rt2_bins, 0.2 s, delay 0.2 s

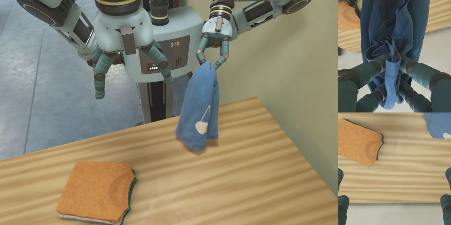R 430 -154 1317, 0 0 -100, 0 100 0, 112, tips 19 -66 131, 19 66 131, -19 66 131, -19 -66 131. L 325 76 1207, 63 -38 -68, 51 86 -1, 2, tips 18 8 132, 19 -10 132, -19 -10 132, -19 9 133. Base. Camera 706 -171 1567, -57 19 -80, 30 95 1

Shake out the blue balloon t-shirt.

0 128 128 128 128 128 128 0 128 128 128 128 128 128 128 128 128 128 128 128 139 126 115 130 131 129 255 128 128 128 128 128 128 128 128 128 128 128 128 128 128 128
